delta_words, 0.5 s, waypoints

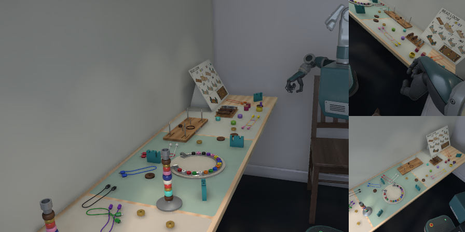R 696 592 2072, -2 97 -26, -100 -1 6, 9, tips 17 29 106, 18 64 108, 6 43 74, -10 40 66, -22 39 60. Base. Camera 699, -2 32 95, 100 6 0

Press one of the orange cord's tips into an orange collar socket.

R right 2 up 1 near 1 tipaway 0 open 1t500500500i500500500m500500501r500500500l501500500 B535481528
